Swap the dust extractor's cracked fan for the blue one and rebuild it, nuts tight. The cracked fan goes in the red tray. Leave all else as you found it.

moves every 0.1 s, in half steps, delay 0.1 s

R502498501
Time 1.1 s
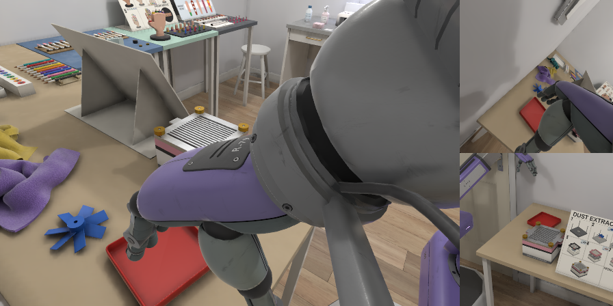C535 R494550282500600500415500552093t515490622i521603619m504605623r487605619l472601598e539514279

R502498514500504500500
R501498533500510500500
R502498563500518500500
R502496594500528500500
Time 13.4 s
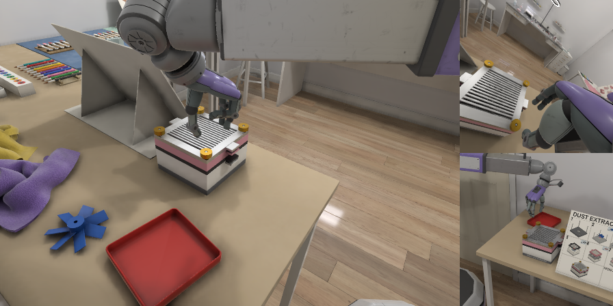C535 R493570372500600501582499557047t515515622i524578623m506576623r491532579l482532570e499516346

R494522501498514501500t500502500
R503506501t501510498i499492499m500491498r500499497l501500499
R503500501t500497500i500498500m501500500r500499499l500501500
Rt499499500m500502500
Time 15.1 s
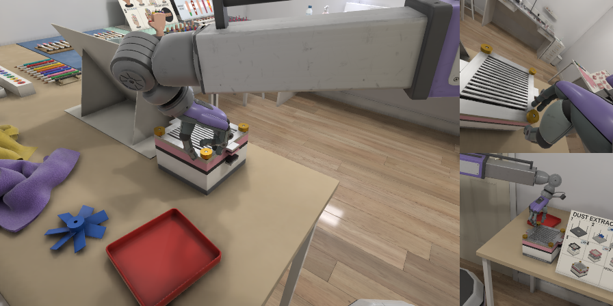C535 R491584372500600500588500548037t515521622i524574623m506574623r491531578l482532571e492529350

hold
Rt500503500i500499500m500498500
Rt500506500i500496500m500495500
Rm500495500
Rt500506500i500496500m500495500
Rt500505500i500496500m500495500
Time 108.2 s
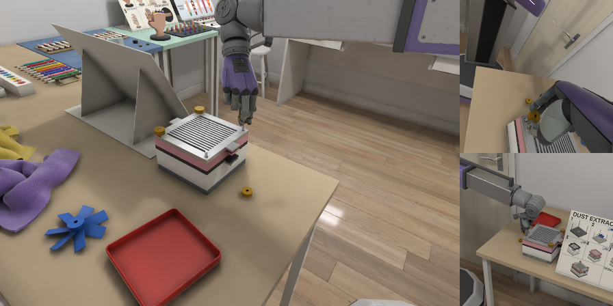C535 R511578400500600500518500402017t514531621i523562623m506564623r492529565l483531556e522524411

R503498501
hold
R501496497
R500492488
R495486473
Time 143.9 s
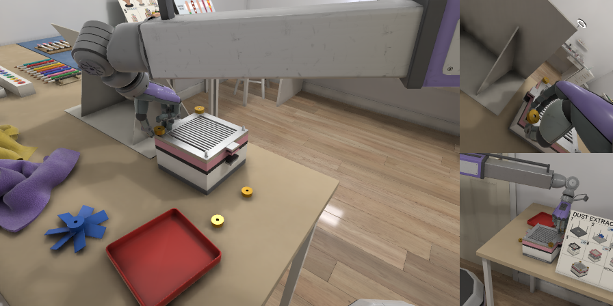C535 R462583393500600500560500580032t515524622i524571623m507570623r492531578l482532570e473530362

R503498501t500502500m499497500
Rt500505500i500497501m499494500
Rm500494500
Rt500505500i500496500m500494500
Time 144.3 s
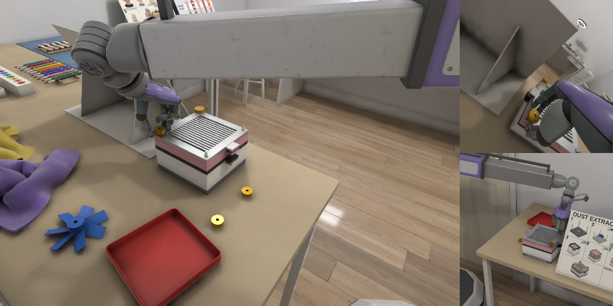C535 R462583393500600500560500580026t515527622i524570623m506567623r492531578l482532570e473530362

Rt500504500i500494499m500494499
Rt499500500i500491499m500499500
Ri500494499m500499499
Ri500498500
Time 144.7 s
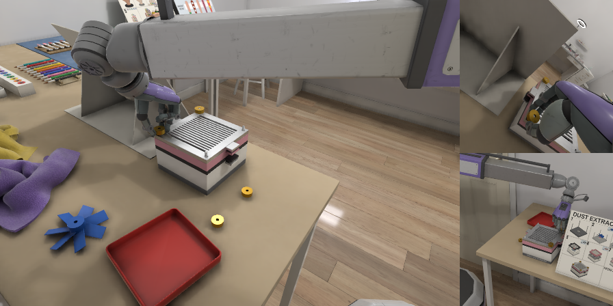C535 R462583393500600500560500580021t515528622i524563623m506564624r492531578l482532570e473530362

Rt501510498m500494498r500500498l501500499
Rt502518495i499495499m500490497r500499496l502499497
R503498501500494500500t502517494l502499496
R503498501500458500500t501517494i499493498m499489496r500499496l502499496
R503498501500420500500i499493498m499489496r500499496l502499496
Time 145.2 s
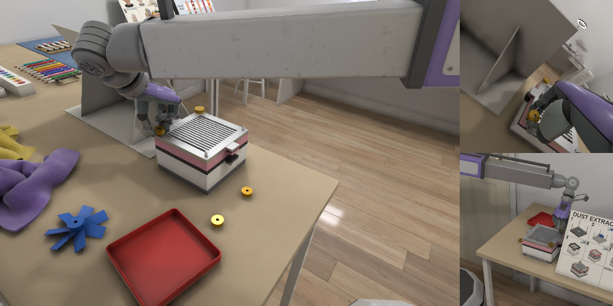C535 R462583393500600500559500581018t516530622i524562623m507563624r492531576l483531568e473530362

R503498501500400500500i499492498r500499496l501499496
R503498501499396503500t501519493i498491498m500488495r500499496l501499496
R504498500499394503500t501521492i498491498m500487495r500499496l501500497
R504498500499396503500t501522491i498490497r500499496l501500497
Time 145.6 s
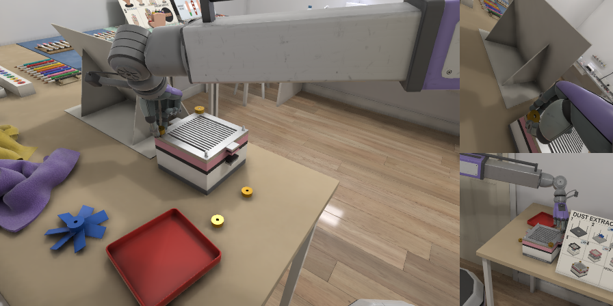C535 R462584393501600499497501600017t516530622i524562623m506563623r492529572l484530562e490529359

R504498502499398503500r500499496
R503498501499396503500r500499496l500501498
R504498502499396503500r500500496
R504498502499396503500
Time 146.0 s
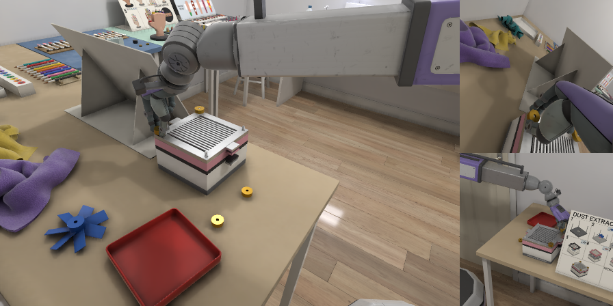C535 R462583392501600500429501570017t517531622i523562623m507563624r492528568l484530559e507529367

R504498502498396501500t500522492m498486494r500500497l500501499
R504498502498396501500
R502498503497398502500
R502496503497402502500t499521492r500501498
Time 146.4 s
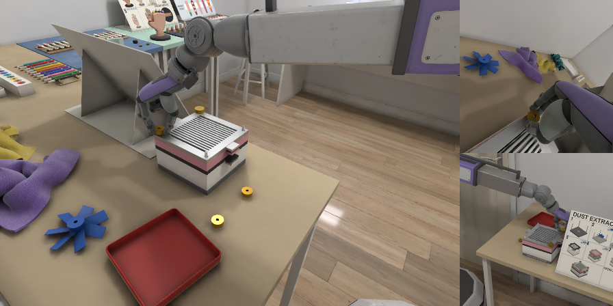C535 R462583392501600501400501502017t517531622i523562623m506562624r492528565l483531557e512529384

R502496503497436502500
hold
hold
hold
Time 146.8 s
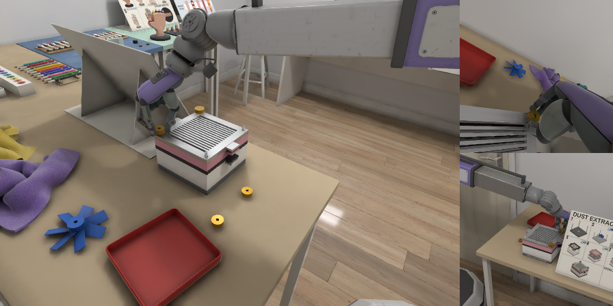C535 R463583392500600501410500457017t517531622i523562623m505562623r492529564l483531556e508529395

R501496502500504500500t498511497i500495499m500494498
R502494503500514500500t500499500i500499500m500499500r500499500
R502496503499546498500i500501500m500501500r500499500
R501496502499582498500r500500499
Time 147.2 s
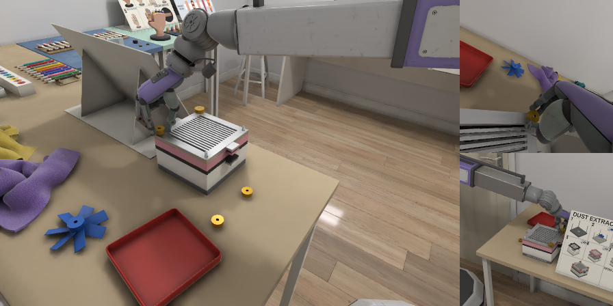C535 R462583393500600500406500465019t518529623i524563623m505563624r493529564l483531557e508529394

R504496500500598500500t500500499i499501500m500501500r500501500
R504496500501604502500t500499500m500501500
R502498499503602501500t500495500i499504500m500505500l500500501
R499498498503600501500t499495500i500507499m500507499r499500503l499501504
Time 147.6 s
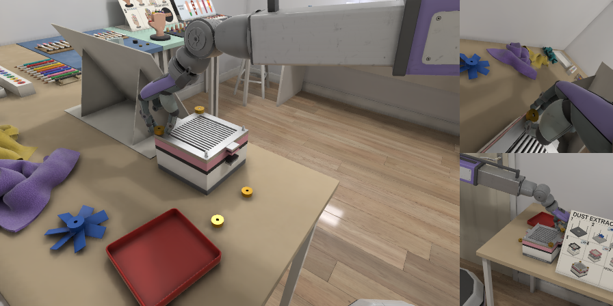C535 R463583393501600499406501534022t517528622i523566623m505565624r493529565l483531557e513528379

R500496500503602501500m501506499r499499506l500500505
R502496499503602501500t498499500i501503500m501503499r499501509l500500509
R502496499503604498500i501499501l500500506
R501498502503606498500r500502505l500500506
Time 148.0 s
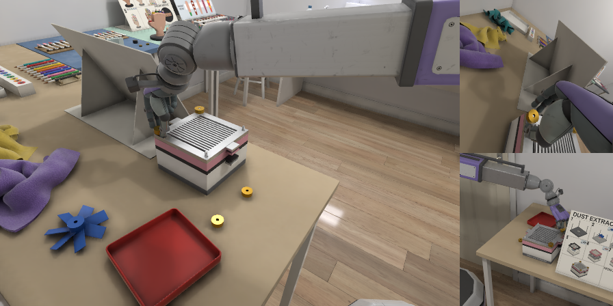C535 R463583393499600499453501589033t516524622i524572623m506571623r492529572l482531564e505528364

R501498502502606499500r500501503l500501506
R501500502502602499500r500501503l500500504
R502500499501602497500l500501502
R502500499500596496500l500501502
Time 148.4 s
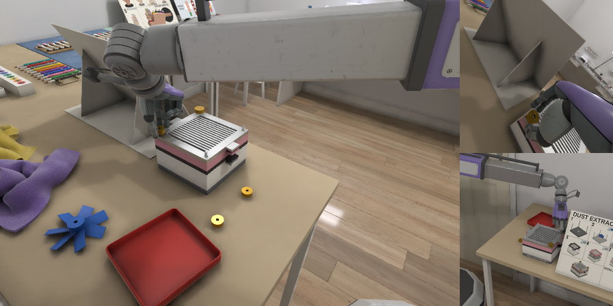C535 R462583393498600500527501596032t515524622i524570623m506571623r492531577l482532569e486529359

R503498501500562496500
R503496501501524497500
R503496501
hold
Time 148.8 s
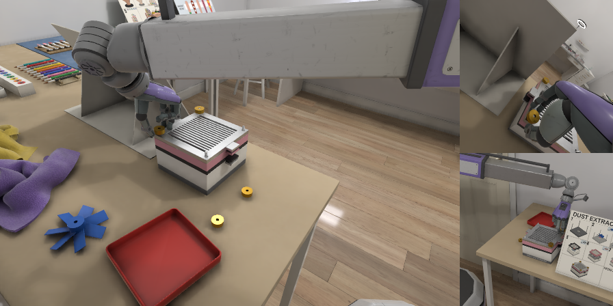C535 R463583393500600501560500580032t515524622i524570623m506571623r492531578l482532570e473529361

Rt500503499i500495499m500499500
R503498501t500506499i500491499m500495500
Rt500505500i500493500
Rt500504500m500495500
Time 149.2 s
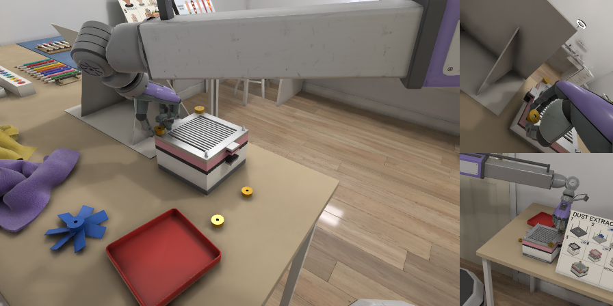C535 R462583393500600500560500580024t515528622i524564623m506568623r492531578l482532570e473530362

Rt500503500i500496499m500495500
Rt500499500i499500500m500495500
Rt500503499i499498499m500499499
Rt501511497i499495499m500496498r500499497l501500498
Rt501516495i499492498m500494497r500499496l501499496
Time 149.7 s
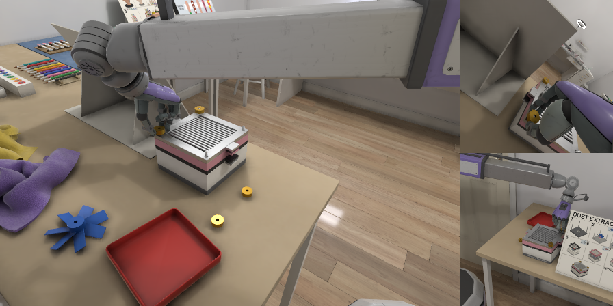C535 R462583393500600500560500580020t515529622i524563623m506565623r492531578l482532570e473530362

Rr500499496l502499496
R503498501500494500500i499492498m500493497r500499496l502499496
R503498501498458501500t501514495m499492497r500499496l502500496
R503498501498420501500t501515495r500499496l501499496
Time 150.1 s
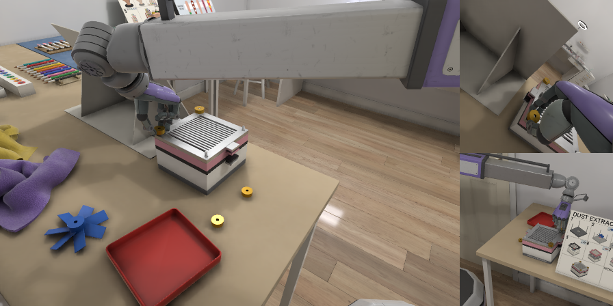C535 R462583393500600500556500583017t515531621i524562623m507564622r492530574l483531565e473530361

R504496500500402500500t501516494i498492498r500499496l501499496
R504496500500396500500t501518494i498491498m500491497r500499496l500499496
R505498501501396502500t501520492i498490497r500499496
R505498501499396503500m500491496r500499496
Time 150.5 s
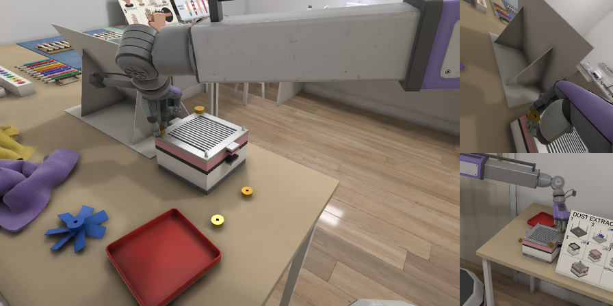C535 R462583393501600500488501599017t516531622i524562623m506564622r492529569l484530560e490529359

R504498502499394503500r500499496l500501498
R504498502499394503500r500500496
R504498502499398503500
R504496502499396503500
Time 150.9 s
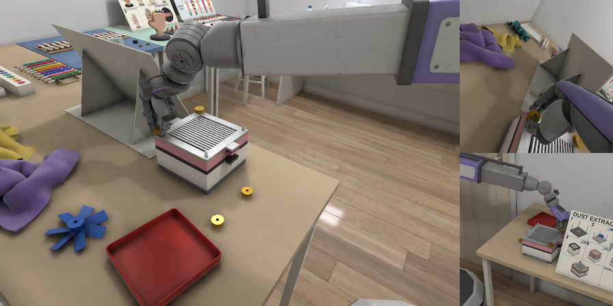C535 R462583392501600500417501555016t516532621i524562622m506564622r492528565l483531557e510529371

R504496502499396503500t499518493r500501498
R502498503498396501500
R502498503497396502500
R502496503497402502500
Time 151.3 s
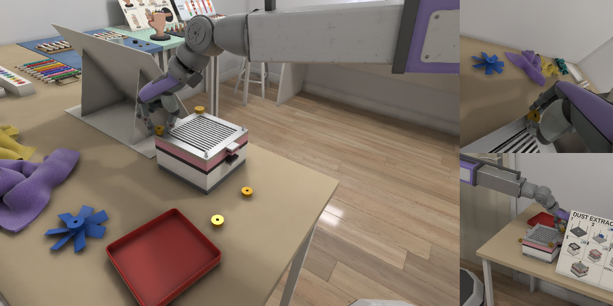C535 R463583392501600501400501493016t516531621i524562622m506564622r492529565l483531557e512529383

R500496504497436502500
hold
hold
hold
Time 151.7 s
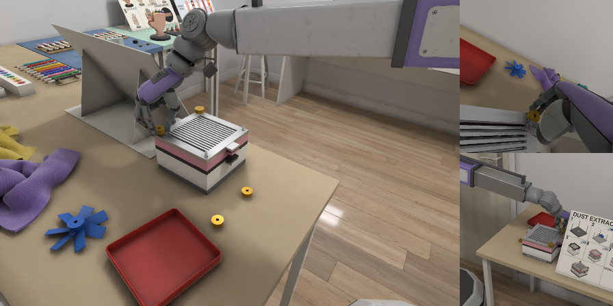C535 R463583392500600500410500457017t516531621i524562622m506564622r492529564l483531557e508529395

R501496502500504500500t499510497i499495499m500495499
R501494502500514500500t500499500i500499500m500499500r499500500
R501494502500546500500i500501500m500501500r499500500
R501496502500582500500r501500500
R503496501500600500500t500500499i500501500m500501500r501500500
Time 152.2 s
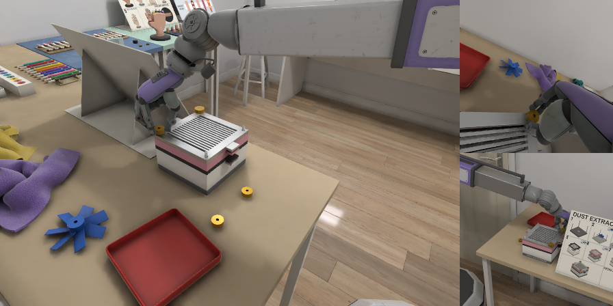C535 R462583393501600500402501479020t516529622i525564623m506565622r492529565l483531557e511529388

R503496501500602500500t500499500m500502500
R502498499503602501500t500496500i499503500m500504500
R501498497503602501500m500503500
R502496499503602501500
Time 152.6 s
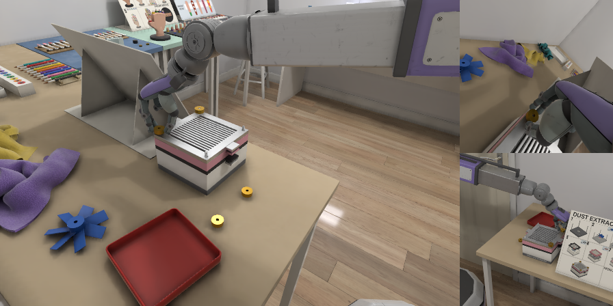C535 R463583393501600499414501551025t516527622i524566623m506568622r493529565l483531557e510528371

R500496500503604501500i500502500m500501500r499501504l499501504
R500498500503604498500t499499500i500502500m500502500r499501506l499500505
R501498502503604498500i500502500l499501510
R501498502502602499500i500502500r499502508
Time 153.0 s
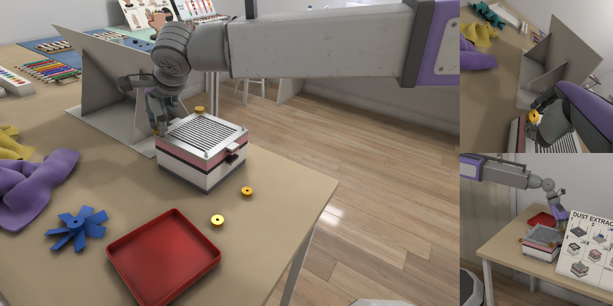C535 R463583393500600499463501593029t516525622i524569623m506569622r492529569l482531560e500528361

R501498502502604499500r499501503l500501504
R502500499501604497500r499501503l500501502
R502500499500596496500r500501502l500501502
R503498501500562496500
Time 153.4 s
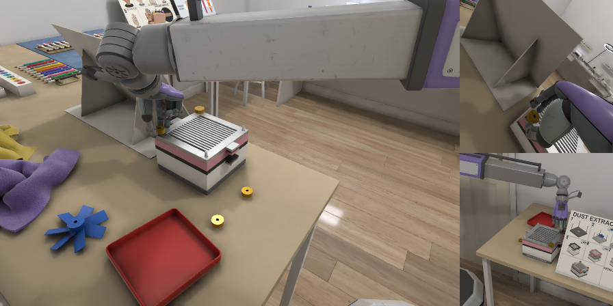C535 R462583393498600500537501593031t515525622i524570623m506570622r491531575l482532567e481529359

Rr500500502
hold
Rl500500501
R500498500500500500500t500501500i500499500m500499500l501500502
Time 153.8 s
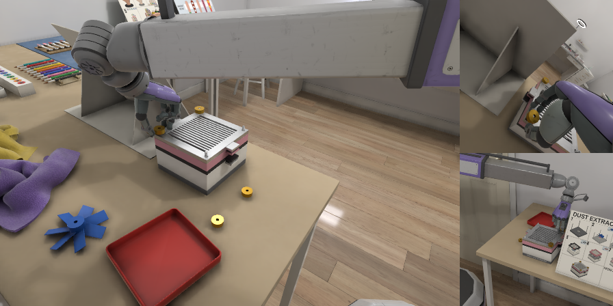C535 R463583393500600500560500580031t515525622i524570623m506570622r491531577l482533569e473529362

Rt500504500i500495500m500496500
R503498501
Rt500504500i500495500m500496500l500500501
Rt500503501i500495500m500496501
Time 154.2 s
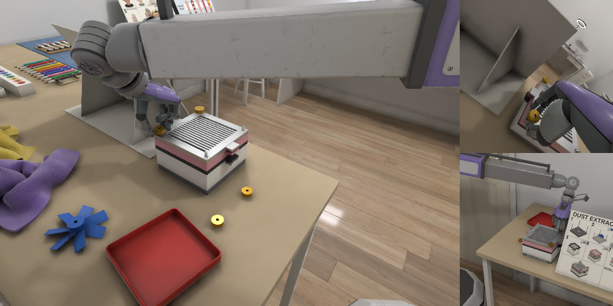C535 R462583393500600500560500580024t515528622i524566623m506567622r491531578l482533570e473530362

Rt500503500i500495499m500496500
Rt500499500i500495499m501500500
Rt500504499i499499500m500498499
Rt501512496i499496499m500494497r500499497l501500498
Rt501517495i498494499m499491497r500499496l502499496
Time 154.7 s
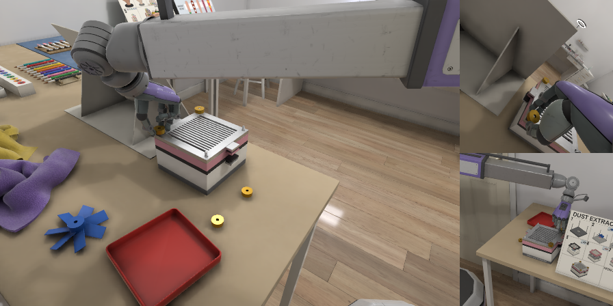C535 R462583393500600500560500580020t515529622i524562623m506565623r491531578l482532570e473530362

R503496501500494500500t501515495i499493498r500499496
R503496501500458500500r500499496l502499496
R503496501498420501500r500499496l501499496
R504496500498400501500t501515495r500499496l501499496
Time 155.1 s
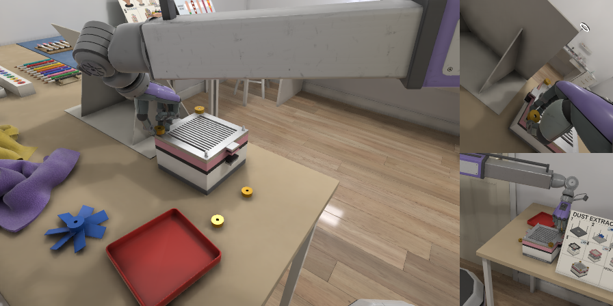C535 R462583393501600500550500586017t516531622i524562623m506564623r491530575l483531566e476529360

R505498501501396502500t501517494i498492498m500491496r500499496l501499496
R505496501501394502500t500519493i498491498m500490496r500499496l501500496
R503496501501396502500t500520492r500499496
R503498501499396503500i499490497r500499496
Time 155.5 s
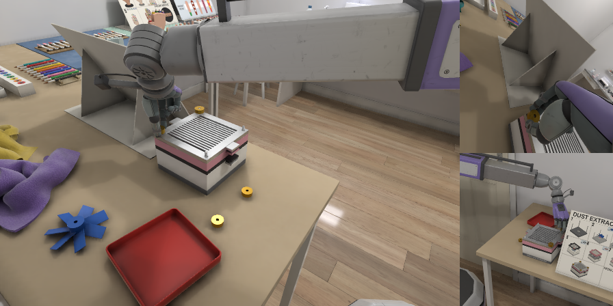C535 R462583393501600500469501595017t517531622i523562623m506563622r492529570l484530560e500529361

R505498501499396503500t499520492r500500496l500500498
R504496502499396503500
R504496502499396503500
R502496503499394503500t499519493r500500497l500501500
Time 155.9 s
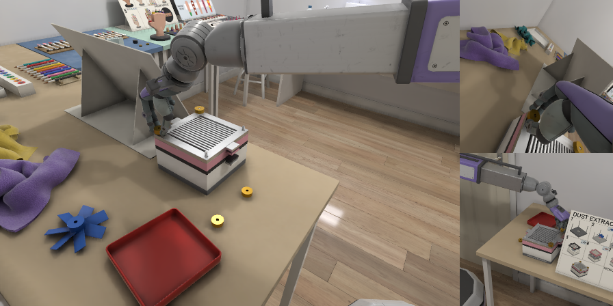C535 R462583392501600500417501556016t517532621i524562622m506564623r492528567l484530557e510529370

R502496503497396502500
R502496503497396502500
R502496503497402502500
R502496503497438502500
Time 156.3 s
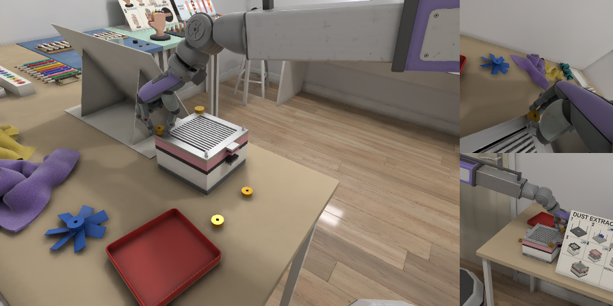C535 R463583392501600501401501483016t517531622i524562622m506563623r492528565l483531556e511529388

R501496502498476501500
R501496502t498519492i498491498r500501498
hold
Rt498515494i498493498m500493497
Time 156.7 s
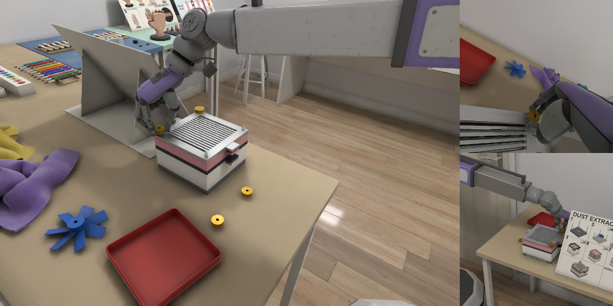C535 R463583392500600501410500457016t517531622i524562622m506563623r492528565l483531556e508529395

R501496502498504501500t499505498i500497499m500497499r500499500
R501494502498514501500t500499500i501500500m500501500
R502494503500548500500i500501500
R501496502502582499500m500501500
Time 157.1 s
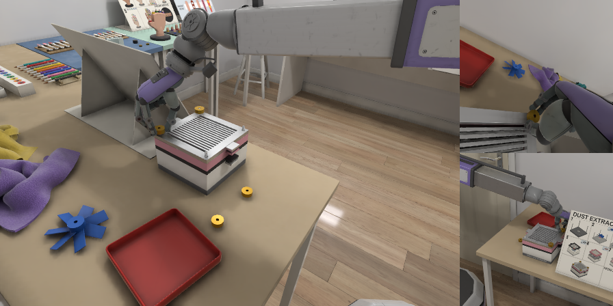C535 R462583393500600500407500464020t517529622i525563623m506565623r492528565l483531557e510529392

R502498499500598500500t500499500i499501500m500501500
R503498501501602502500t500497500i500502500m500503500
R502496499503602501500t500495500i500505500m500505500r500500503l500499504
R501496497503602501500t499496500i500506500r499501506l500500504
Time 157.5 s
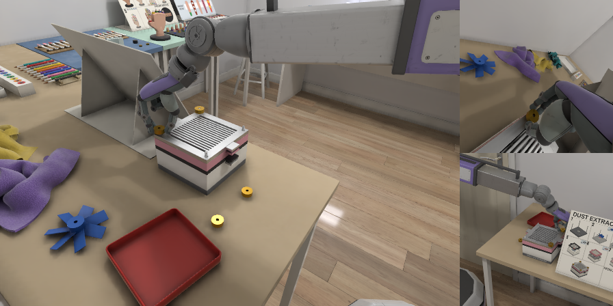C535 R463583393501600499403501526023t516528622i524565623m506566623r492528565l483531557e513528379

R502496499503604501500t499498500i499504500l499501507
R500498500502602499500r499503507l500500505
R500496500502602499500m501501500r500502506l500501508
R501496502503604498500r500502505l500501506
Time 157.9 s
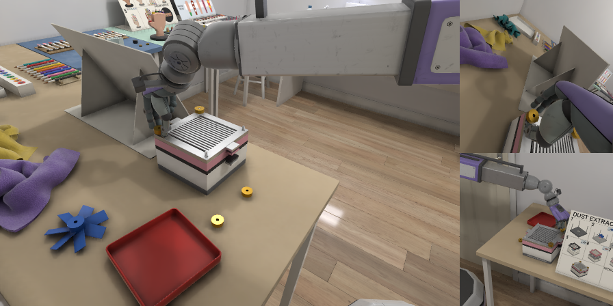C535 R463583393500600498446501584031t516524622i524570623m506570623r491529572l482531563e505528364

R503498501503604498500r500501503l500501506
R503500501501602497500r500500502l500501502
R502500499501604497500r500500501l500501502
R500500500501598497500
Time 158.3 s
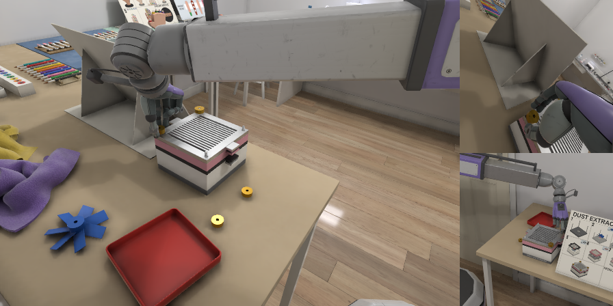C535 R463583393499600499518501598032t516524622i524570623m507571623r491531578l482532569e486529359

R501498502501562497500
Rl500500501
hold
R502498499499500498500
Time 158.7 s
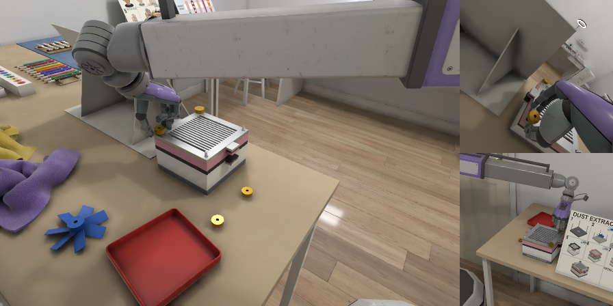C535 R462583393499600501560500580032t516524622i524570623m507571623r491531578l482533570e473529362

R502498499t499502500i500499500m500499500
Rt499505500i500496500m500495500
Ri500496500
Rt500505500i500496500m500495500
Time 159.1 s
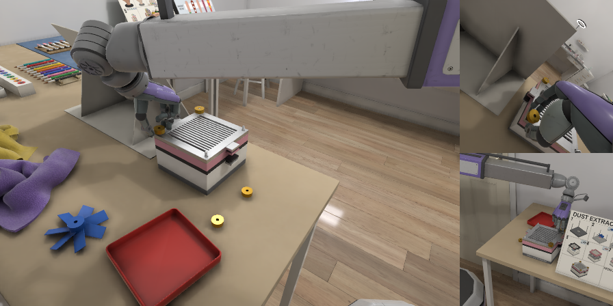C535 R462583393500600500560500580028t515526622i524569623m507569623r491531578l482532570e473529362

Rt500504500i500496500m500495500
Rt500504500i500496500m500498500
Rt500499500i500495500m499500500
Rt501504499i500498500m500497499
